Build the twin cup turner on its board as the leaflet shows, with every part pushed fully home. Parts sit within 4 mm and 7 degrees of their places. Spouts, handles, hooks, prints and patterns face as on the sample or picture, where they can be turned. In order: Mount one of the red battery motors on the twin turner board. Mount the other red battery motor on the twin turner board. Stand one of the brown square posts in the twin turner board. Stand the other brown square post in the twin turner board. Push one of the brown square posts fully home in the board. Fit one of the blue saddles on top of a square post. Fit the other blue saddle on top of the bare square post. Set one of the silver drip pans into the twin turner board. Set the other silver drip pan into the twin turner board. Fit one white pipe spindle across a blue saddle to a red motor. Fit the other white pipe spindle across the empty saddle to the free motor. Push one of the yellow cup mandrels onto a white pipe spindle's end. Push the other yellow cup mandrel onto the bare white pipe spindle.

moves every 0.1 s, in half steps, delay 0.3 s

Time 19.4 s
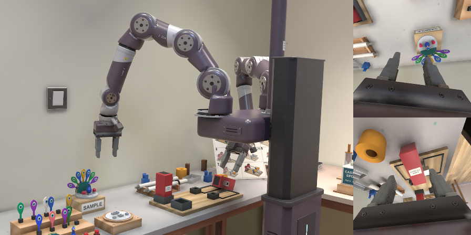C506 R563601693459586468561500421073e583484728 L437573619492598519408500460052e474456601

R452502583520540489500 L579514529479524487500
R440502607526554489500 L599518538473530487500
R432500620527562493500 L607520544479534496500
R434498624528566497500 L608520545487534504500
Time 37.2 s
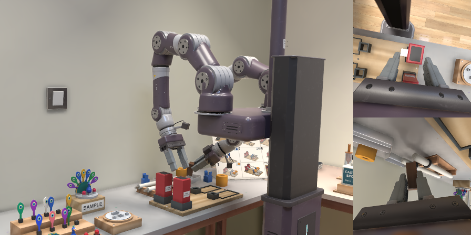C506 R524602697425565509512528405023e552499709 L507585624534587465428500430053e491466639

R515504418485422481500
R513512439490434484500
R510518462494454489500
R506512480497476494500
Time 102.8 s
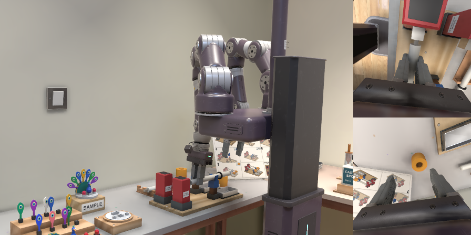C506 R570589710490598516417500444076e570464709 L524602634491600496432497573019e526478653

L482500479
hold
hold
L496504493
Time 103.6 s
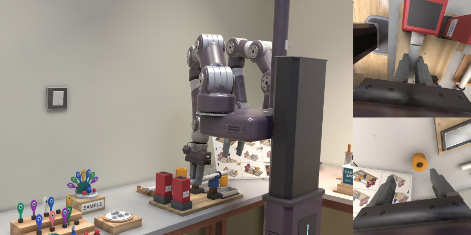C506 R570589710490598516417501444076e569464708 L522602633492600497432497573019e523479653

hold
hold
L500496497503502500500
L500474500508510500500
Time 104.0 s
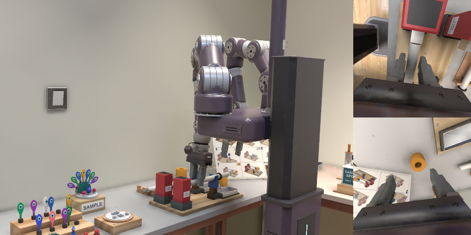C506 R569589710490598517417501444076e570464709 L524603634491599495432497573031e528479654

L496452507516514502500
L469450534524500504500
L443462553527486505500
L453478541517486503500
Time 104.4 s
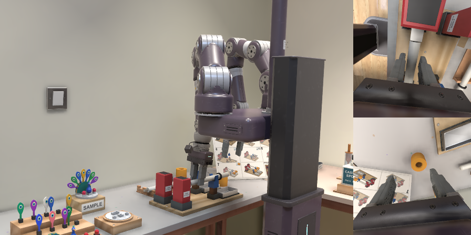C506 R569589710490598516417501444076e570464709 L524601634490600498434495575031e528477653

L479492515507494501500
hold
hold
hold
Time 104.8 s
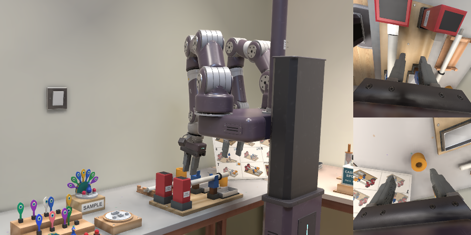C506 R569589710490598516417501444076e570464709 L516593642488598512431483571031e520468648

hold
hold
L484500513503496500512
L447500543510490502500
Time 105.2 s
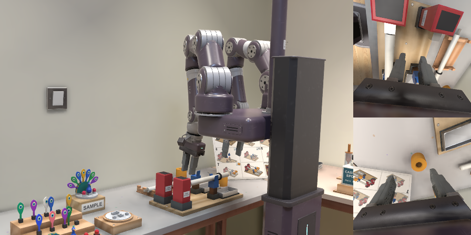C506 R569589710490598517417501444076e570464709 L515593643487598513431482570031e520469648

L416500568513488502500
L403502578506490500500
L407508574499494496500
L419514566493500493500
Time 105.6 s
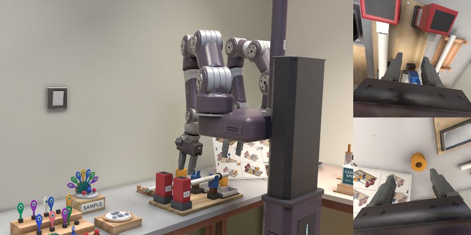C506 R569589710490598517417501444076e570464709 L508593649486598517428478566043e511468646

L437516550489502491500
L460516531492504494500
L481514513494502497500
L490514507494502497500
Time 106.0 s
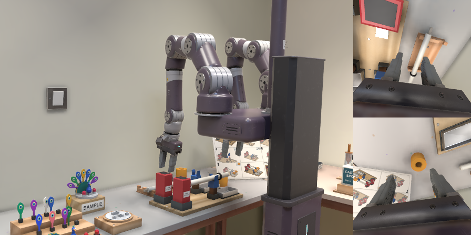C506 R569589710490598517417501444076e570464709 L491595662489598515426482564043e502470646

L493514510496502496500
L490514510496504496500
L483512508494502497500
L484514504493502499500
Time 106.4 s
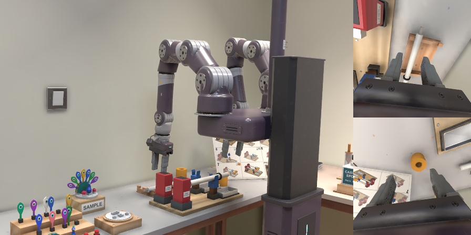C506 R569589710490598517417501444076e570464709 L485598668493599509426489567043e497474649

L490524504492504497500
L497536503490508496500
L500530500492508494500
L501514499
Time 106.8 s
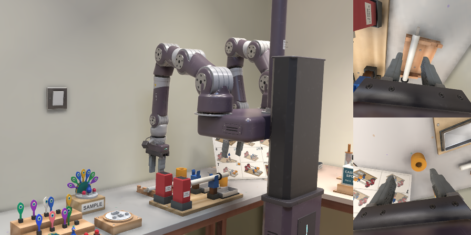C506 R569589710490598517417501444076e570464709 L482602669497600506428494569043e493477652

hold
hold
L500516497
L499536499501500501500
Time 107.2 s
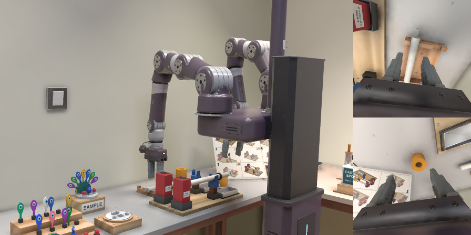C506 R569589710490598517417501444076e570464709 L481608670500600500431500572043e492484653

L497546500
L499546499
L499538499
L501528499
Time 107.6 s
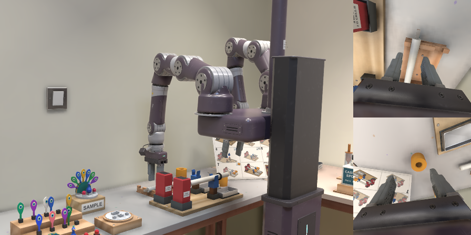C506 R569589710490598517417501444076e570464709 L481613670500600500431500572043e491490654

L501516499
hold
hold
L499498499500500500460
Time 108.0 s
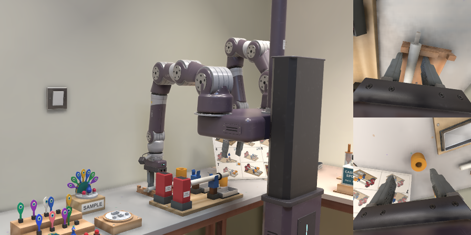C506 R569589710490598517417501444076e570464709 L481621670500600500431500572043e491496655

L499498499500500500460
L501498499500500500466
hold
hold
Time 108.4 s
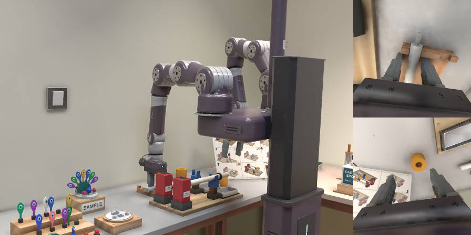C506 R569589710490598517417501444076e570464709 L481621670500600500431500572020e491497655

hold
L500476497
L501450499
L509424494
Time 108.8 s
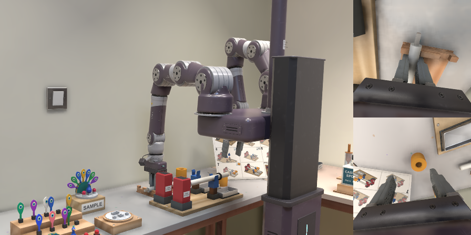C506 R569589710490598517417501444076e570464709 L481621670500600500431500572019e491496655

L520406489
L543406478
L567418468
L585444458
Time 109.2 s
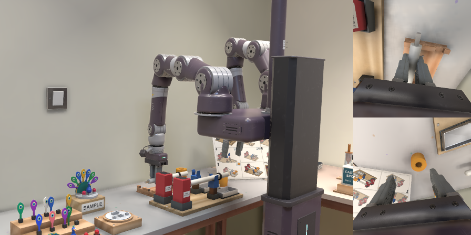C506 R569589710490598516417501444076e570464709 L483606669499600501430499572019e493482653

L592468454
L582486458
L570496463499502499500
L551508472
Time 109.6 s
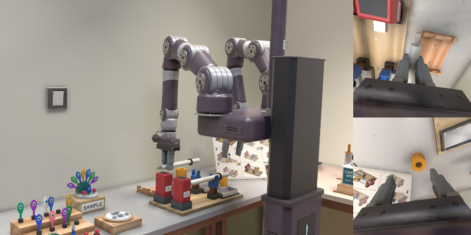C506 R569589710490598517417501444076e570464709 L499594662500600501430499572019e504468653

L537514481
L519510487
L506502494
hold
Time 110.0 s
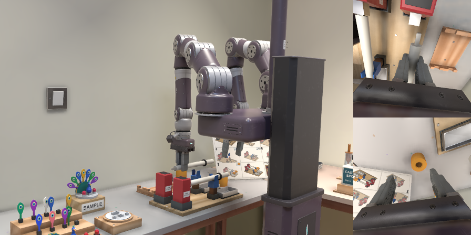C506 R569589710490598517417501444076e570464709 L511595656500600500431500572019e511469656

hold
L497510497
L494520494501500501500
L496526496
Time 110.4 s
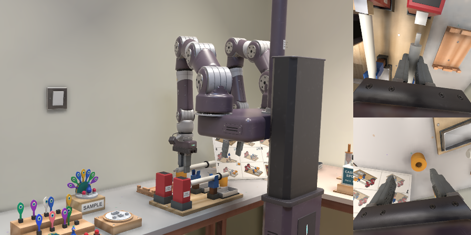C506 R569589710490598517417501444076e570464709 L512596656500600500431500572019e512469656

L497526497
L496520493
L493512490
L490504487
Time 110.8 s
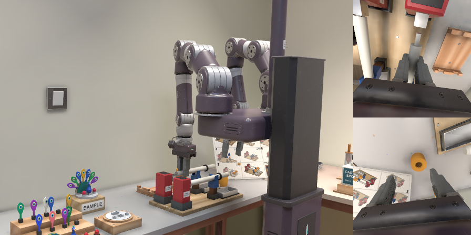C506 R569589710490598517417501444076e570464709 L511600656500600500431499572019e511473657

L487500484
L486496483
L485496481
L483496480
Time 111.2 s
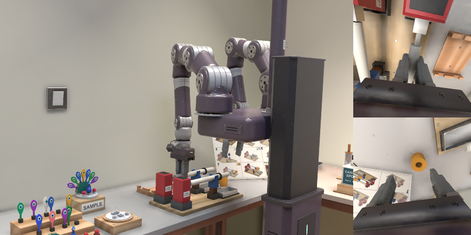C506 R569589710490598516417501444076e570464709 L509603654500600501431499572019e508476658

L483498480
L485498481
L487496484
L485498481
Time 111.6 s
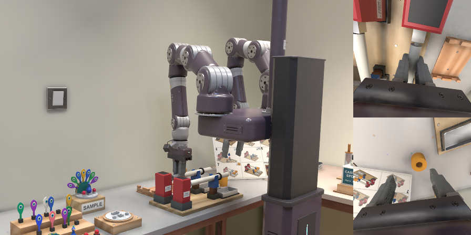C506 R569589710490598516417501444076e570464709 L506602651500600501431499572019e503476655

L483498480
hold
L483498480
L483500480496500504500
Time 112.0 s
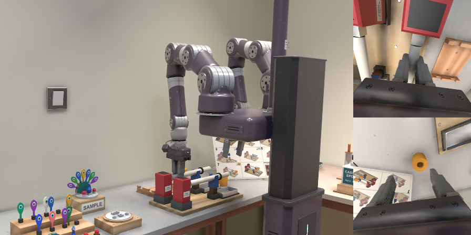C506 R570590711489598516417500444076e570464709 L505602651501600502431499572019e501476654

hold
hold
L496502493
L508504503
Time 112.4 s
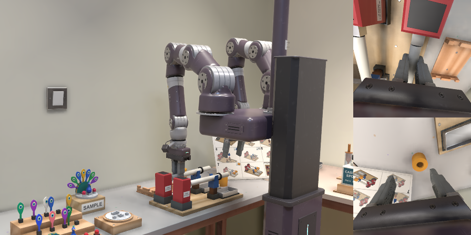C506 R570589711489598516417500444076e569464708 L505602651501600503431499572019e500476654

L511504506
L508502506500500500512
hold
L504498501
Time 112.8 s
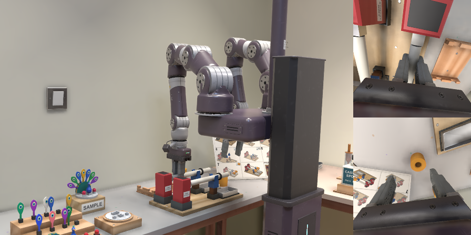C506 R568589710490598517417501444076e569464708 L506603651499600501431499572019e503476655

hold
R496498499 L500494497500502500500
R477502505506508503500 L499474496500508500500
R455508514510516507500 L497448497500516500500
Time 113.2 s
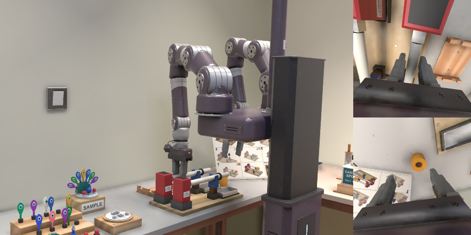C506 R569589710490598516417501444076e570464709 L507603652499600500431499572031e505477656

R428514526515522510500 L496418496501518499500
R406518539523528512500 L493396490500514500500
R396520543527534513500 L479390476
R392520544530536513500 L464398463499498499469
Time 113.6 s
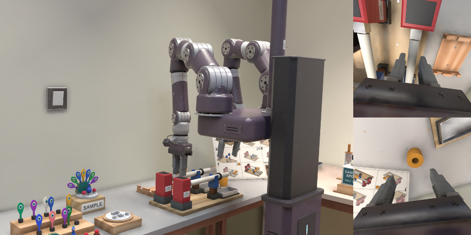C506 R563591713488597522413501451076e566466708 L507595652499600500437499577031e506471654

R391520546531534512500 L443426441499486499500
R393520546531534509500 L426462424500476500500
R398520547530534507500 L424498423500472500500
R403520544528534506500 L433524434500474500500
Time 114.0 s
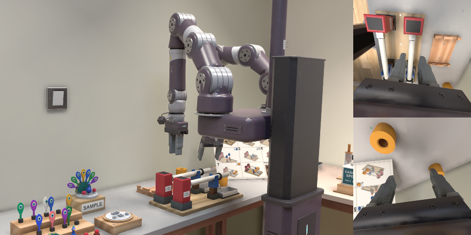C506 R541596723489589544404501474076e549474699 L501573646499600501438499579013e506449640

R416520540525528503500 L454550453
R430520537523524500500 L473570470
R452520531517518500500 L489582486499504501500
R470520524511512500500 L499584493499510501500
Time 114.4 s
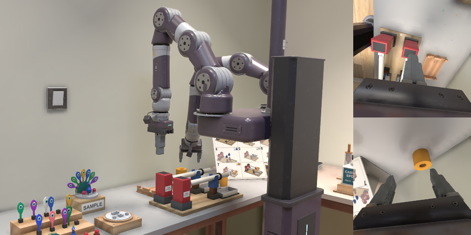C506 R518601734501577564400500501076e533490688 L485576630500600501425499566000e489449627

R487512515 L503572497500512500500
L504554499500510500500
L503528500
hold
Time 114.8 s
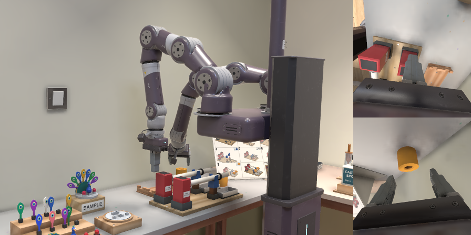C506 R510606739508571570401501511076e529501686 L483593629500600501429500571000e479467631

hold
hold
hold
hold
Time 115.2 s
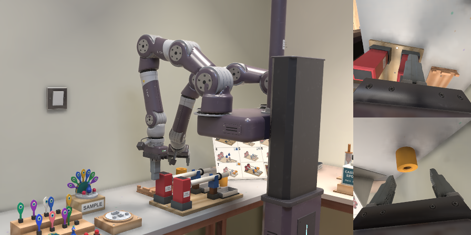C506 R510606739507571570401500510076e529501686 L483597629500600500431500572000e478471633

R503498500 L504498501
R504498501
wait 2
L500498500
R503502503
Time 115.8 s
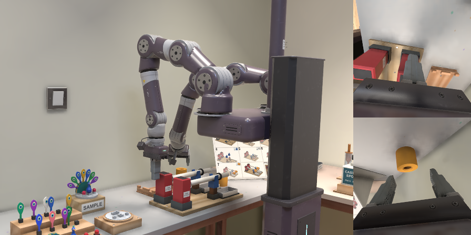C506 R510606739507571570401500510076e530501686 L483597629500600500431500572000e478471633

R513518513
R521536524
R519552534
R512560538501500501500
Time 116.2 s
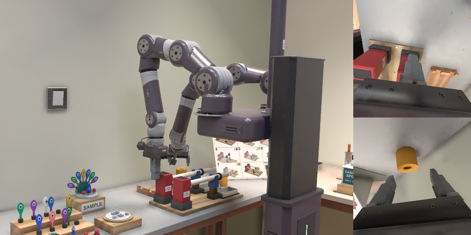C506 R510606740507571570401500510076e530501687 L483597629500600501431500572000e478470633

R508552531
R504536521
R501516510
R503504503
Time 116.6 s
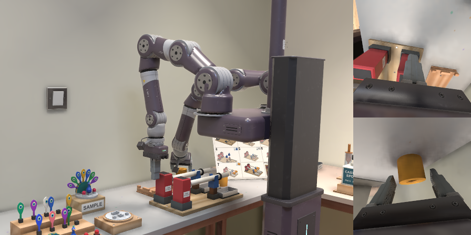C506 R514619748508571570401500511076e533515692 L483597629500600500431500572000e478470633

hold
R501498499500500500460
R501498499500500500460
R501498499500500500460
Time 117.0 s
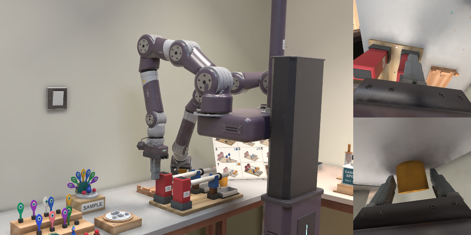C506 R514622750507571571401500510076e534518693 L483597629500600501431500572000e478470633

R503498500500500500490
R503498500500500500490
R501498499500500500490
R501498499
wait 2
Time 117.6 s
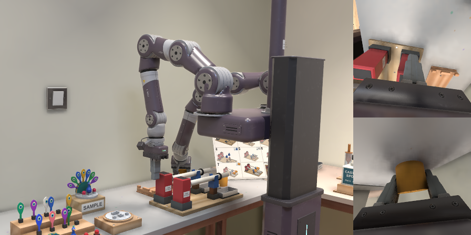C506 R514622750508571570401500510057e534518693 L483597629500600500431500572000e478470633

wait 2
R499488496493500527500
R496478493485500554500
R497474489482498562500
R502474484481496563500
R520470461472496569500
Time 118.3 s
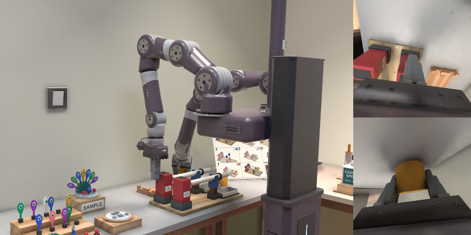C506 R513619749494573568402482511057e536512696 L483597629500600500431500572000e478470633

R540466433463496565500
R557472413453500529500
R569480410449506491500
R572484413452510471500
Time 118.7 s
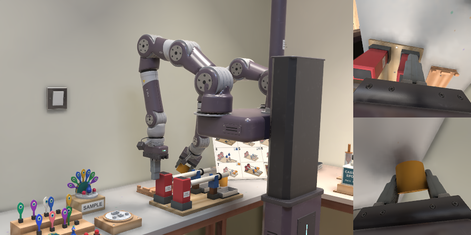C506 R515614744462573557417446514057e544505701 L483597629500600500431500572000e478470633

R573484414455516468500
R572482416459520473500
R572482419465524478500
R567482420475526488500
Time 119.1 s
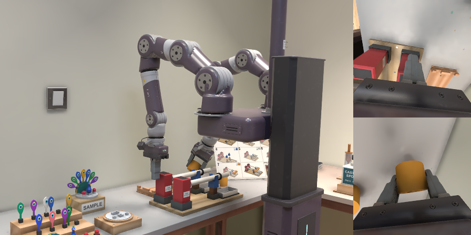C506 R531610723471591529417461539057e550488703 L483597629500600500431500572000e478471633

R560484424482526496500
R543490438470516501500
R527494451455508508500
R524496459448506512500
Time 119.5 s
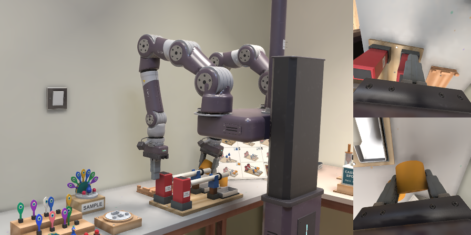C506 R544606706484598514423478560057e551480700 L483597629500600500431500572000e478470633

R523496461446506514500
R515498463449504522500
R505502465452502533500
R500502466454504539500
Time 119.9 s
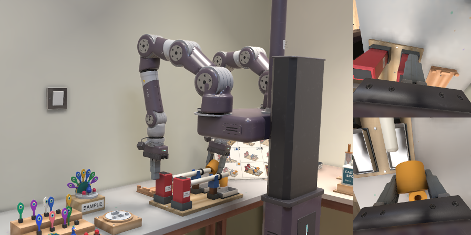C506 R548605697476595482428495569057e559481713 L483597629500600500431500572000e478471633

R502498470459504538500
R502498482471502525500
hold
hold
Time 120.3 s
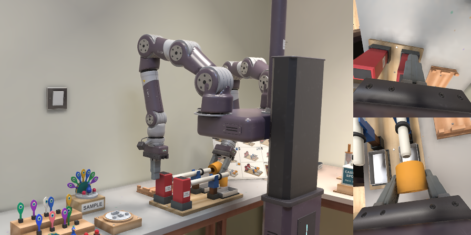C506 R548605691455578457430499571057e569490724 L483597629500600500431500572000e478470633

R500498497
R499498496 L501500499
R492498491501502499500 L507498501
R483496489 L511498506
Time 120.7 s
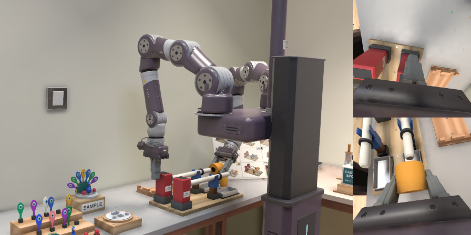C506 R548605690449571451430500572057e575496727 L483597629500600500431500572000e478470633

R480496486 L513500507
R483498486 L511500506
R486498486500502500500
R486498483
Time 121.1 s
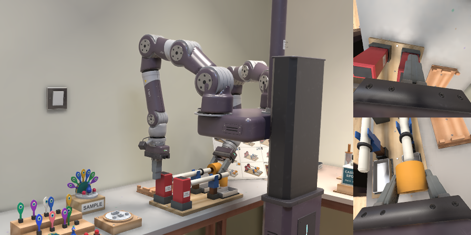C506 R546605689450571452431500572057e572496726 L485597630500600500431500572000e479470634

R483498480 L503500500
R475500471 L504500501500502500500
R466500463
R465502459
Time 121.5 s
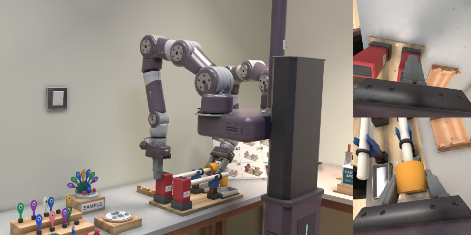C506 R543605687449572452431500573057e568495724 L485597630500600500430500572000e480471635

R464502457
R464502457
R462500459
R464500460
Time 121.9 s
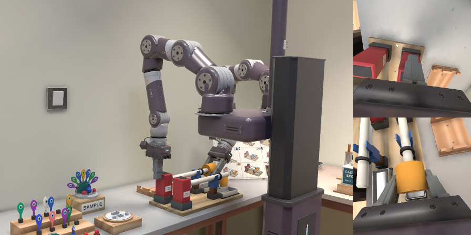C506 R539605682450572453432500573057e562495720 L485597630499600499431500572000e480471635

R469500463
R475502469
R476502473
R475502471
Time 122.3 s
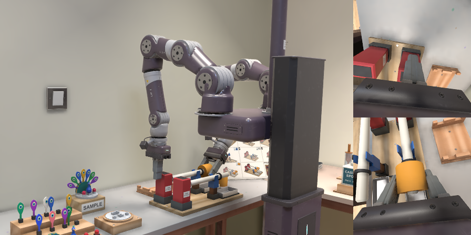C506 R535605678450572453431500573057e557495717 L485597630499600499431500572000e480471635

hold
R499498496500500500500 L499500496500500500500
L499500496
hold
